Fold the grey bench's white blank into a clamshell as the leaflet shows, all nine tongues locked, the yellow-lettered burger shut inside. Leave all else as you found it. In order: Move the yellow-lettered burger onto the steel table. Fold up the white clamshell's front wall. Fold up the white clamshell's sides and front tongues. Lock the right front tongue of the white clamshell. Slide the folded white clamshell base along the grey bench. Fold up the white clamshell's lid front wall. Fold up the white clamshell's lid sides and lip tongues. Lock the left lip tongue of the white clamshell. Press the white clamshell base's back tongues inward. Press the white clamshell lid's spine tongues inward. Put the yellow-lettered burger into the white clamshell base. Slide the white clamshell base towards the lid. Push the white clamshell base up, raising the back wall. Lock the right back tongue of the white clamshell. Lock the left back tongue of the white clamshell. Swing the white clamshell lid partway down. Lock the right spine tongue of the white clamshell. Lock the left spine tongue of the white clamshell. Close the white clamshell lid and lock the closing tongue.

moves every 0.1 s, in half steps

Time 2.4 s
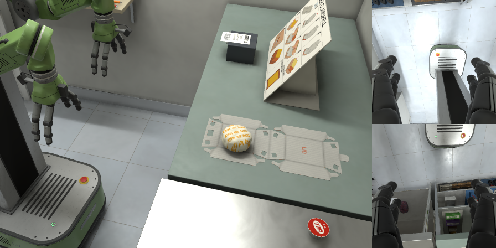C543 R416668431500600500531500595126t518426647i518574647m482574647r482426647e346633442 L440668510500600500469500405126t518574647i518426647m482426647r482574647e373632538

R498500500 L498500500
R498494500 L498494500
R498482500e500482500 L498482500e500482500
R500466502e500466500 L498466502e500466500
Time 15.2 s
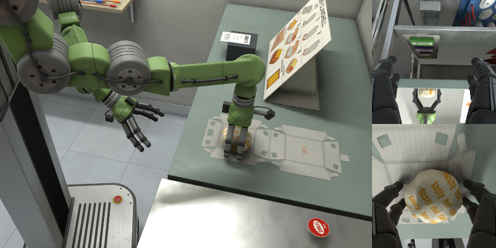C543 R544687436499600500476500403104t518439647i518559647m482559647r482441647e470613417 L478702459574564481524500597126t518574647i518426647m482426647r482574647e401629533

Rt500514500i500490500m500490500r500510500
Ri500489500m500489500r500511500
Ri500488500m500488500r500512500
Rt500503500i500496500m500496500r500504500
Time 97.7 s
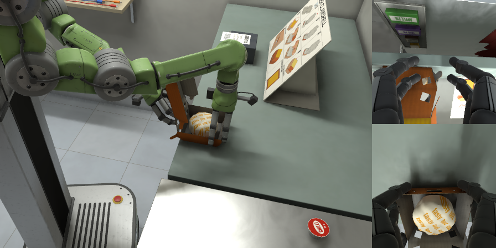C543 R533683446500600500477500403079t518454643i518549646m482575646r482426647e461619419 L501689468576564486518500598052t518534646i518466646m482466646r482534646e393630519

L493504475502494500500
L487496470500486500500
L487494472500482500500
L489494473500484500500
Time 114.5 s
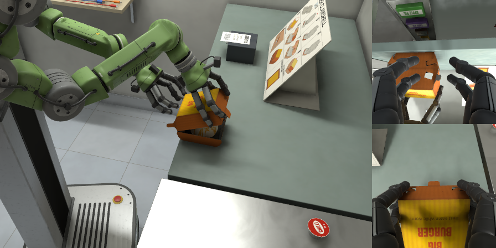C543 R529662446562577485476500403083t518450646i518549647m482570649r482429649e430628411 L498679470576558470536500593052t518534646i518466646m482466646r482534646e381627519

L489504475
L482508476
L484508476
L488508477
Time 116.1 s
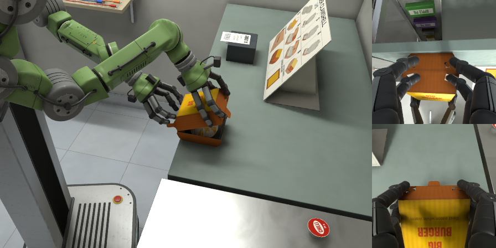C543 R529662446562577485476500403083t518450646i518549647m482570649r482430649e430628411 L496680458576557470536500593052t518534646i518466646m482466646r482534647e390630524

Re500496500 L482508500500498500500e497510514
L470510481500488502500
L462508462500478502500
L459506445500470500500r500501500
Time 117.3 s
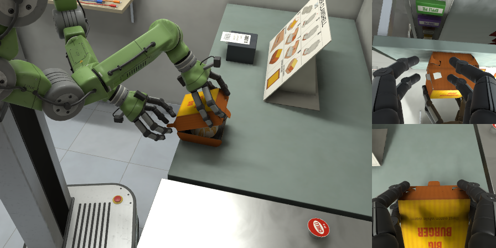C543 R529662446562577485476500403083t518450646i518549647m482570649r482430649e430628410 L491679442581557491512500599052t518534646i518466646m482466646r482534647e409637517

L497508528
L495508526
L497508526
L501506524
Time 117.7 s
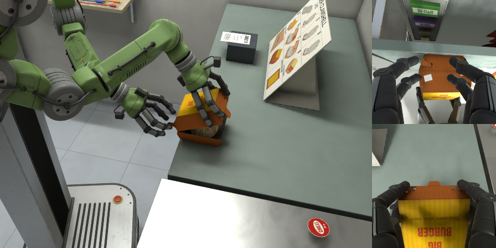C543 R529662446562577485476500403083t518450646i518549647m482570649r482430649e430628410 L491680447581557491512500599052t518534646i518466646m482466646r482534647e406636522

L506502523
L510498519m500500501
L513496511
L512494503
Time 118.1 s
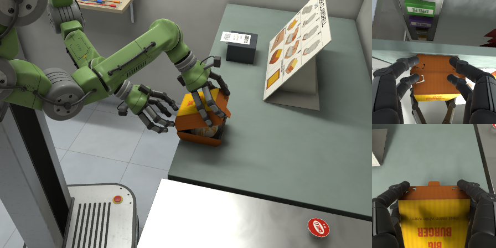C543 R529662446561577484476500403083t518450646i518549647m482570649r482430649e430628411 L493681451581558491512500599052t518534646i518466646m482464647r482534647e404636523

L508494499m500503500
L506496499
Lm500502499
L500498498
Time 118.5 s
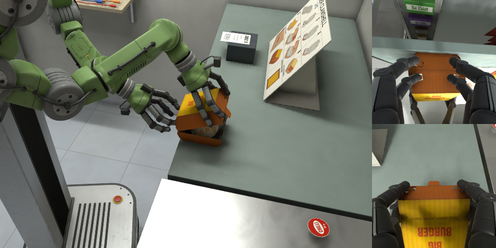C543 R529662446562577485476500403083t518450646i518549647m482570649r482430649e430628411 L495680451581557491512500599052t518534646i518466646m482467646r482534647e404636522

hold
hold
L496500500m500499500
L492502501
L488504503
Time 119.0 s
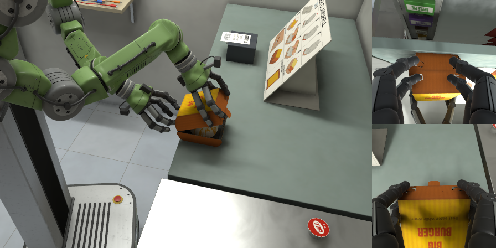C543 R529662446562577485476500403083t518450646i518549647m482570649r482430649e430628410 L494680451581557491512500599052t518534646i518466646m482467646r482534647e404636522

L487508505500502500500
L491520511500508500500
L496532518500516500500
L504534519500518500500
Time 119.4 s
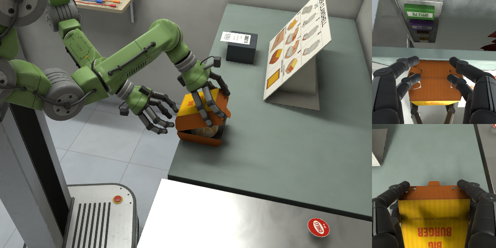C543 R529662446561577485476500403083t518450646i518549647m482570649r482430649e430628410 L493685454580558485519500598052t518534646i518466646m482467646r482534647e401635525

L508524515500514500500
L505512509500508500500
hold
hold
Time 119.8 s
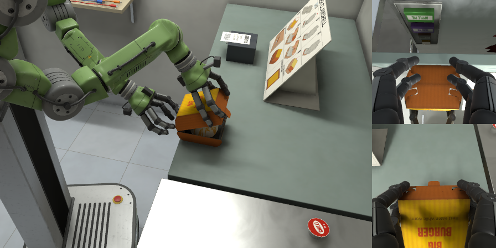C543 R529662446562577485476500403083t518450646i518549647m482570649r482430649e430628410 L494688455579558480524500597052t518534646i518466646m482467646r482534647e397635526

hold
R504512498503500512500 L478496502498500496500t500506500i500494500m500493500r500506500
R513526495507500527500 L459492510499500492500t500512500i500489500m500488500r500511500
R519534496508500535500 L459494524497500490500t500513500i500487500m500486500r500513500
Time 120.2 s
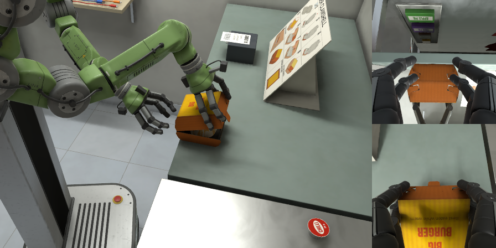C543 R531666446551585487476500403083t518450646i518549647m482570649r482430649e433627412 L489687457581555480524500597067t518542646i518459647m482459646r482541647e397634530

R521536494508500537500 L472500535497500490500
R519536492510506537500 L488506535499500492500m500495500
R513532487511518533500 L501508528499500494500
R500520478508542521500 L507510525499500494500
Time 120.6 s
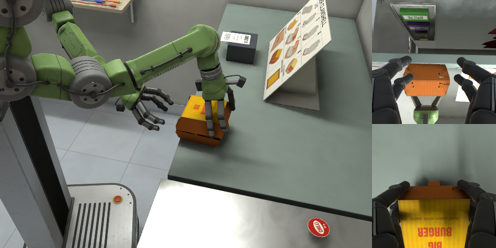C543 R533674444527596490467500405083t518450646i518549647m482570649r482430649e446623416 L488688464584550479524500597079t518548646i518452646m482452646r482548647e393632535

R487506469503566506500 L507510525499500494500
R477500465500580500500 L506508523
R471498469500584500500 L504506521500500496500
R468498475500584500500 L503504512
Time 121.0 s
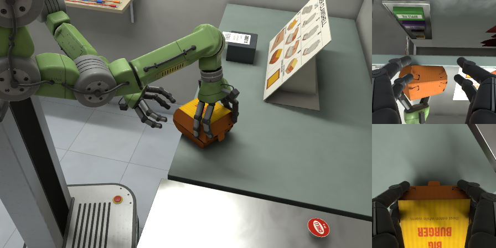C543 R528674437517596479421500439083t518450646i518549647m482570649r482430649e449623417 L489690468586547479524500597080t518548646i518452646m482452646r482548647e387631534

R466498478500584500500
R463500484500584500500
R463500488498584500500
R460498496498582500500
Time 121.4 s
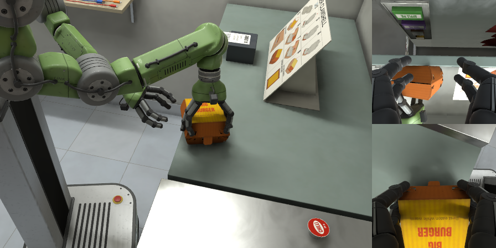C543 R520674434501596472400500495083t518450646i518549647m482570649r482430649e450622418 L489690468586547479524500597080t518548646i518452646m482452646r482548647e387631534

R460498502500582500500
R459500508500584500500
R461500512500584500500e506484501
R464500518500584500500e506468501 Le500504500
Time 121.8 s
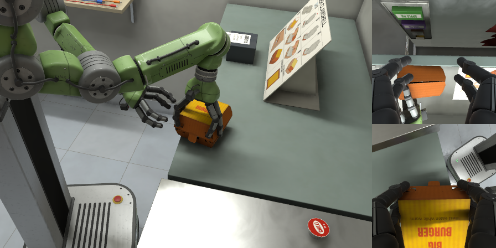C543 R512674437486596476415500553083t518450646i518549647m482570649r482430649e451621419 L489689468586547479524500597080t518548646i518452646m482452646r482548647e387631533

R467498523500584500500e504470498
R471500527500584500500e504478498 Le500506500
R477498530502584500500e504484498
R483500532502584500500e502488496 Le500502500
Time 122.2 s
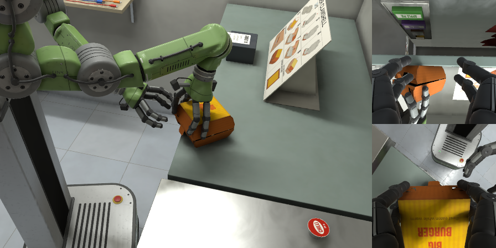C543 R506674443474596489462500592083t518450646i518549647m482570649r482430649e452616418 L489690468586547479524500597080t518548646i518452646m482452646r482548647e387631534

R488498535500584500500e500500498
R492500535500578500500
R495498532500568500500
R498498522500550500500
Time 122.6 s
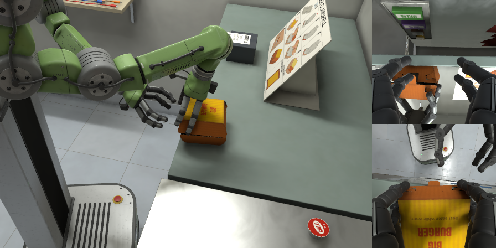C543 R505674451472596503514500599083t518450646i518549647m482570649r482430649e452618418 L489690468586547479524500597080t518548646i518452646m482452646r482548647e387632534

R499500514500530500500
R499500506500514500500
hold
hold
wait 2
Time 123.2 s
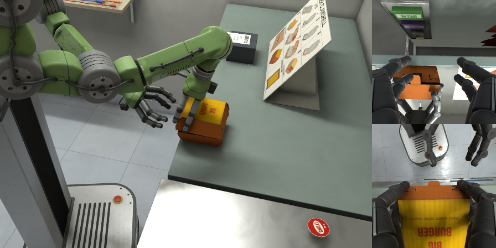C543 R505674452473596506523500597083t518450646i518549647m482570649r482430649e452620418 L489690468586547479524500597080t518548646i518452646m482452646r482548647e387632534

R498500498500500498500 L514498497
R498502498 L531498493
L539498490
R498500500 L539496490
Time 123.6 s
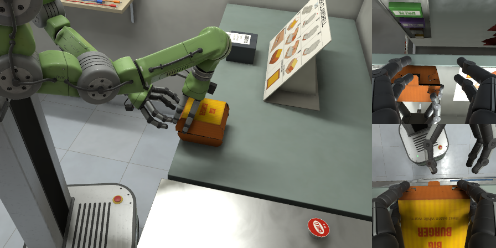C543 R505674452474596506523500597083t518450646i518549647m482570649r482430649e451621417 L495689467586547479524500597080t518548646i518452646m482452646r482548647e387634528

L533496491
L525494495
L515496495
L510496497
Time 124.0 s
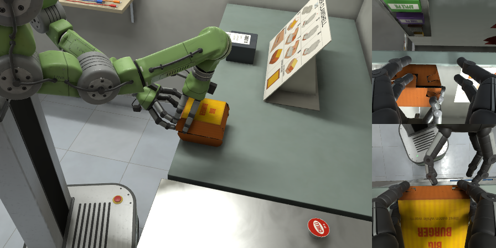C543 R505674452474596506523500597083t518450646i518549647m482570649r482430649e451621417 L501689466586547479524500597080t518548646i518452646m482452646r482548647e389635524

L508496497
L506498499500498500500
L502498498
hold
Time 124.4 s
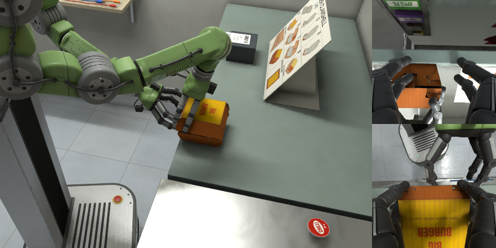C543 R505674452474596506523500597083t518450646i518549647m482570649r482430649e451621417 L502689466586547480523500597080t518548646i518452646m482452646r482548647e390636522

hold
hold
R496500500500500498500
R496502500 Lm500500501
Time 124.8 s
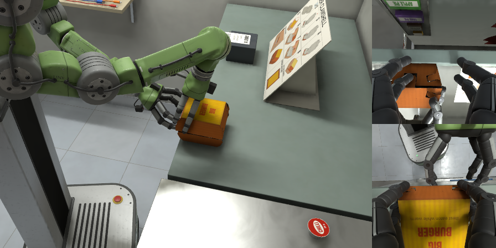C543 R505675452474596506523500597083t518450646i518549647m482570649r482430649e451621417 L502688466586547480523500597080t518548646i518452646m482452646r482548647e390636522

R498502500498500498500
R498500498
hold
hold
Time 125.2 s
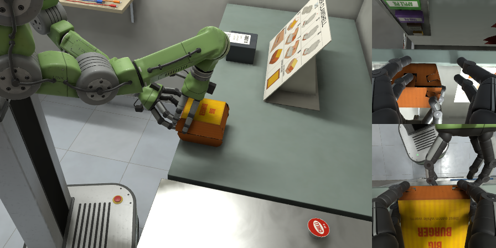C543 R505675452475597506523500597083t518450646i518549647m482570649r482430649e451621417 L502688466586547480523500597080t518548646i518452646m482452647r482548647e390636522

R513500495 L483498494t500503500i500497500m500497499r500503500
R527500493 L465498486t500509500i500491500m500491499r500509500
R539498490 L455496469t500514500i500486500m500486499r500514500
R541498490 L457492453t500517500i500483500m500483500r500517500
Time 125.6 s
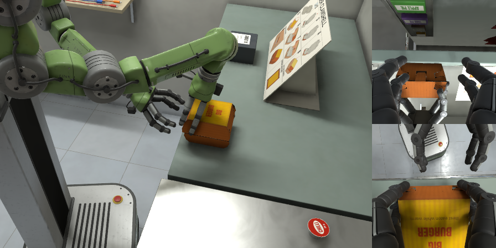C543 R511675451475597506523500597083t518450646i518549647m482570649r482430649e455620418 L495688461586547480523500597102t518559647i518442647m482441647r482559647e391635528

R535498492 L464494456i500486500m500486500r500514500
R525500493 L477494467t500507500
R513500493 L488496483t500504500
R502498496 Lt500502500i500499500
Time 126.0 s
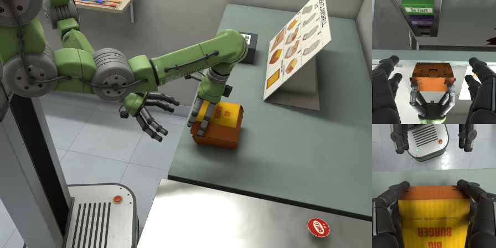C543 R516675450475597506523500597083t518450646i518549647m482570649r482430649e460619419 L491687456586547480523500597123t518570647i518430647m482430647r482570647e398636531

hold
hold
hold
Rt500492501i500510500m500507498r500493498
Rt500497502i500505501m500515493r500485493
